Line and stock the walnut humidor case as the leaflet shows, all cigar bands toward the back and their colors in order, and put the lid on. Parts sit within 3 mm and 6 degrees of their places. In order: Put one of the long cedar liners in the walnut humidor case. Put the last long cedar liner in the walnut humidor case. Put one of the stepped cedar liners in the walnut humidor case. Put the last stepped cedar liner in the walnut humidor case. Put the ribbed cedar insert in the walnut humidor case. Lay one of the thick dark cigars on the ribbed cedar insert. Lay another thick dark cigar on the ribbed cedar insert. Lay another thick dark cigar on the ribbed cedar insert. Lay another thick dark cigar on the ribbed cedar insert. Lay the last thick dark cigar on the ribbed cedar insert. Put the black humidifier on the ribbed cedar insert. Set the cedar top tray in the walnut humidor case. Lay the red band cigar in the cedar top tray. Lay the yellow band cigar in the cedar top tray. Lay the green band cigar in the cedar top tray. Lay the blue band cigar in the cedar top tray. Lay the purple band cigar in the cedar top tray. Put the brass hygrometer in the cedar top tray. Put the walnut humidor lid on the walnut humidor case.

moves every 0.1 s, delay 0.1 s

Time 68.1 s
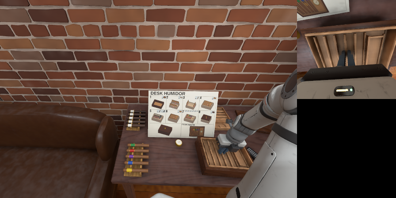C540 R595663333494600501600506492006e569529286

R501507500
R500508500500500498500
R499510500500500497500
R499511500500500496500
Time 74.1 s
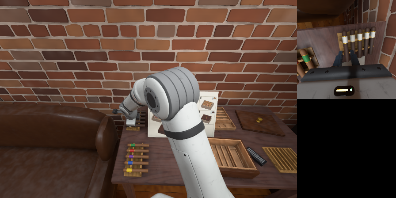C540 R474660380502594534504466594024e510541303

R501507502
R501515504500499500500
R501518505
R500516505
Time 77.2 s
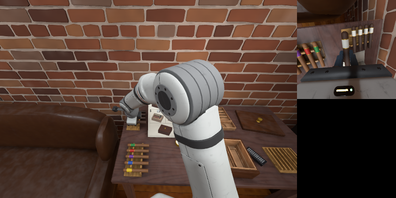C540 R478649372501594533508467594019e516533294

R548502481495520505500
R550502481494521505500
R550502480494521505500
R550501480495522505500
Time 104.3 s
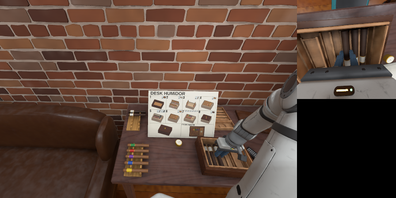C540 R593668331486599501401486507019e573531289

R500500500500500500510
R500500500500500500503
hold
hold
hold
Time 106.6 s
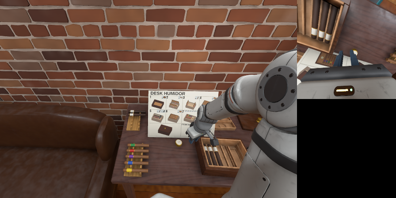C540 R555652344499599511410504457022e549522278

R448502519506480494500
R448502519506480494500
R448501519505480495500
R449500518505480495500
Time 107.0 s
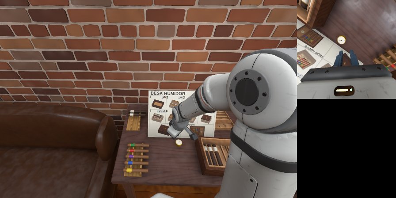C540 R532653352504598520427517433022e540523281

R448501518506480495500
R447501519506480495500
R448501519506480495500
R448501519506480494500
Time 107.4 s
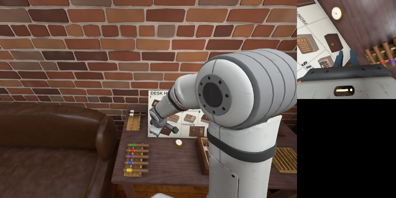C540 R510653359505596529452528417022e531526285

R447501519505480494500
R448501521505480495500
R452501523505481495500
R460500530505485496500
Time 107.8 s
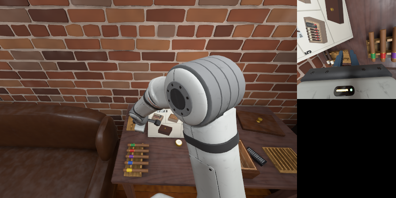C540 R487653368503593538482538409022e520530291

R470500538504489497500
R483500546502493498500
R493500551501496500500
R499502549
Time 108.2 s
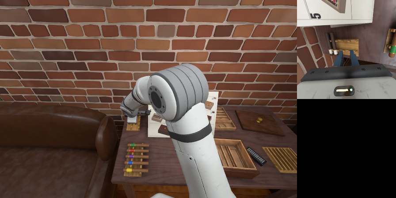C540 R476654385502591542497542409022e512538300

R502505543
R502510532
R501513521
R501512511
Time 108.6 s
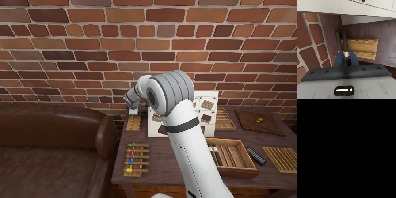C540 R476657402501591542497542409022e511547311

R500507505
R500503502
hold
hold
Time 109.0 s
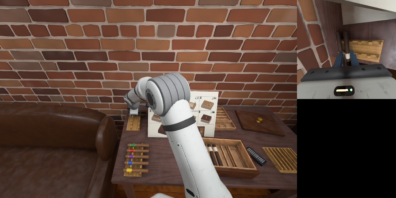C540 R476660404501591542497542409022e510550314

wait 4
R499510504
R497521508
R498524510
R499520509
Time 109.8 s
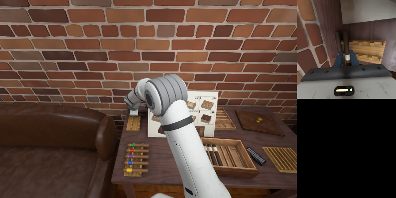C540 R475664406501591542497542409022e509553317

R500514507
R500511505
R500505502
R501502500
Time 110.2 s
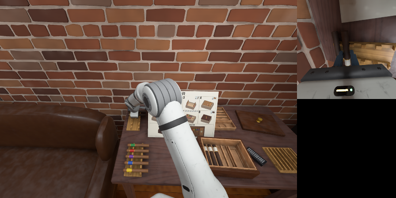C540 R475671409501591542497542409022e508558321

hold
R500500500500500500492
hold
R500499500
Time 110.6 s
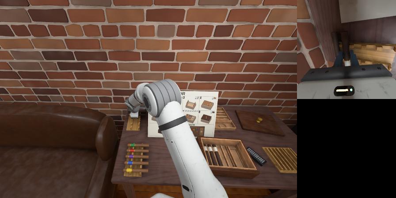C540 R475672409501591542497542409022e508559321

hold
hold
R500500500500500500494
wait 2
R499491496
R498480491
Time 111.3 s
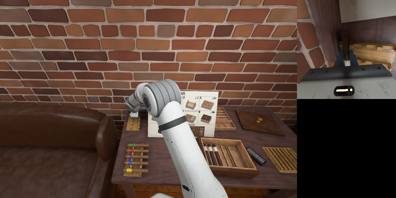C540 R475672409501591542497542409019e508559321

R496470488
R494464487
R493463488
R494466490
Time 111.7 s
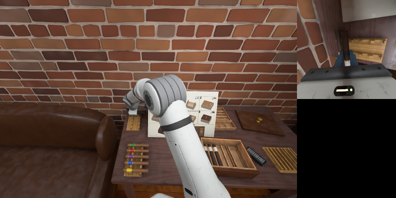C540 R474660405501590543497543410019e509551315

R497476489
R499486485
R499494473
R499498460
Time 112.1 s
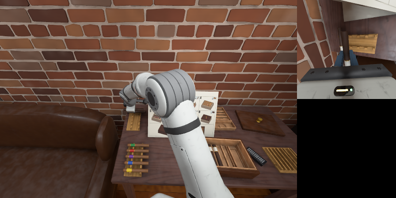C540 R472649399501591542497542410019e511544308

R502500452499501500500
R507500450499503500500
R518501455498507502500
R529501461497511503500
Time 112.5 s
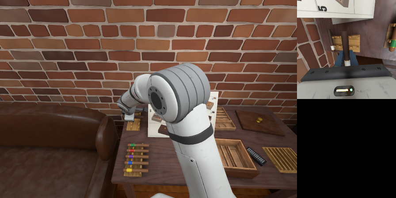C540 R473649380501591542496542409019e512536296

R542502471495514504500
R549502477495517505500
R553502481494519505500
R554501482494519505500
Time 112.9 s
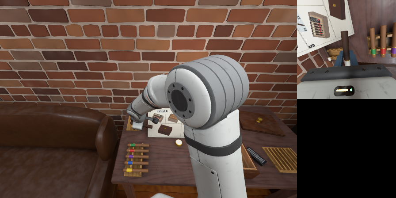C540 R490650366503593537475536410019e521529288

R553502483495518505500
R553502483495518505500
R553501482495519505500
R552501482495519505500
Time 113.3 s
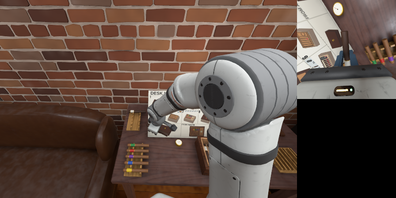C540 R513650359504596528448526419019e532525284

R552501482495518505500
R552501483494518505500
R552501483494518505500
R552501483495519505500
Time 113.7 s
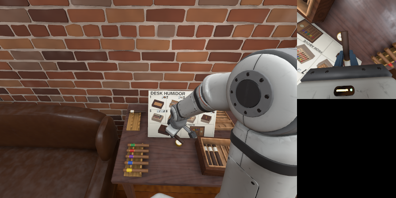C540 R535651351502598519426515435019e541523279

R552501482495519505500
R552502482495518505500
R552502483495518505500
R553501483494518505500
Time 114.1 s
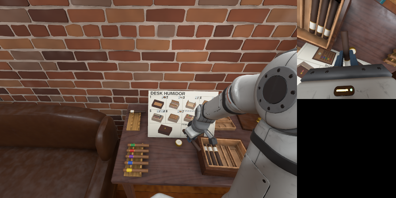C540 R558652344498599512410503458019e549522277

R553501483494518505500
R552501483495518504500
R550501484495518504500
R547501485495517504500
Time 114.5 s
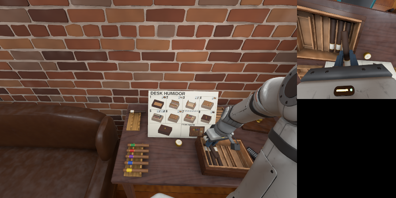C540 R580652336492599506402493484019e558523277

R539501489496513503500
R528501492497509502500
R517500495497506501500
R509500497498503501500
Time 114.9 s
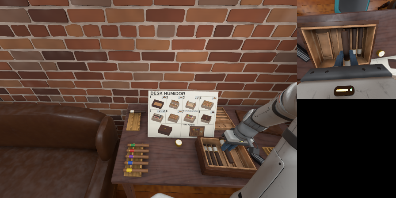C540 R597653331487599503401487505019e567526279

R504500499
hold
hold
hold
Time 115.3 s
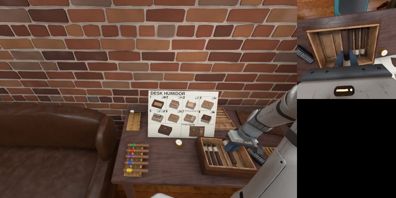C540 R600653330486599501401486508019e569526279

hold
R500500500500501500500
hold
hold
R500509500
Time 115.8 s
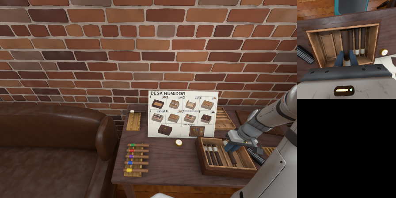C540 R599653330486599501401486508019e569526279

R500519500
R500525501
R500525501
R500521500
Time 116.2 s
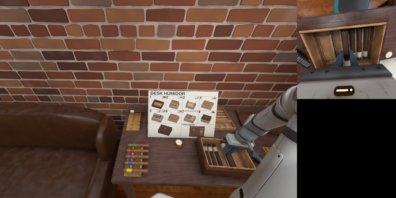C540 R600661330486599501401486508019e572529284

R500517500
R500512500
R499509500
hold
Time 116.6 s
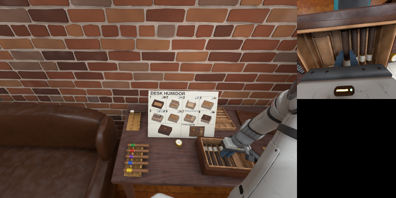C540 R600668330486599501401486508019e576532288

R500501500
hold
hold
R500500500501501500510
R500500500501501500503
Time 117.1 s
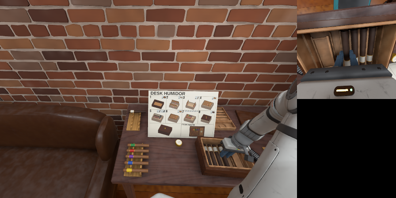C540 R599668330486599501401486509019e576532289

R500500499500500500500
hold
R500500500
hold
hold
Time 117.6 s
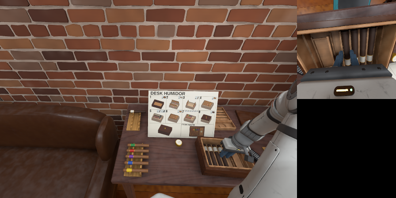C540 R599668330486599502401486509022e576532289

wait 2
R500494500
R500486500
R500475500
R500468500
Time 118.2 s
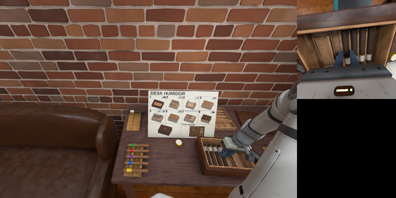C540 R599666330486599502401486509022e575531287

R497469500500499500500
R491475500500497500503
R480484503500492499500
R469493504500488499500
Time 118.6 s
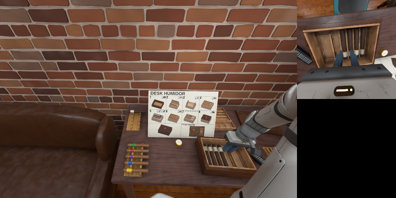C540 R598653330486599502401486507022e568526279

R458499506501484499500
R451501507501482499500
R446501507501480499500
R446501507501480499500
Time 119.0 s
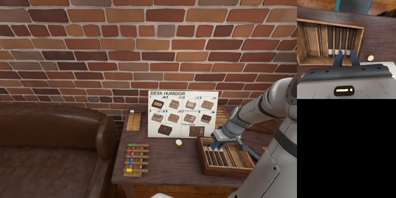C540 R581652333489599500402489484025e559524278

R446501507502480499500
R446501508502480500500
R446501508501480500500
R446501508501480499500
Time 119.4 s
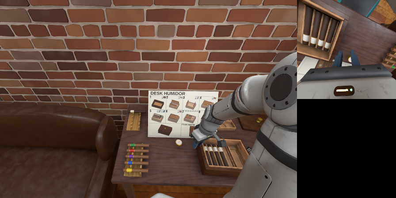C540 R557652336491600499411491455025e550522278

R446501508501479499500
R446501508501479500500
R446501508502480500500
R446501508502480500500
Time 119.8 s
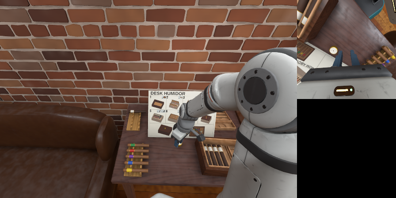C540 R534653339494600497429494430025e542523280

R445501508501480499500
R445501509501480499500
R446501511501480500500
R447501514501480500500
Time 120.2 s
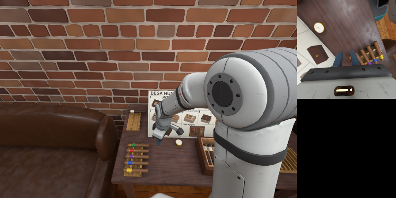C540 R510653342497600498453497412025e532525284

R450501521501481499500
R453501528501482499500
R459501535501485500500
R466501541501487500500
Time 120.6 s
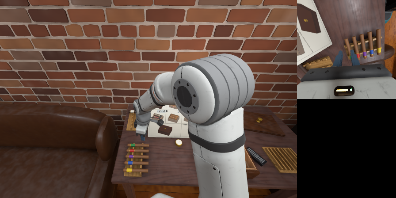C540 R489653351499600499480499402025e521531292

R474501547501490500500
R482501551501493500500
R490500554501496500500
R496500555501498500500
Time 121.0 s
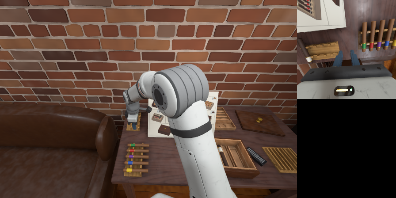C540 R477654371500600499495499400025e514541305

R500500555
R502500554
R502500554
R502501553
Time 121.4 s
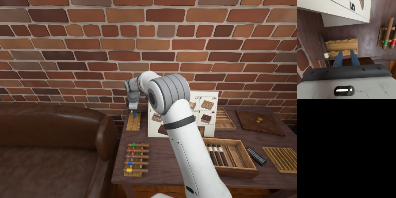C540 R476654394500600500497500400025e512554319

R501504546
R501507536
R500512523
R500516512
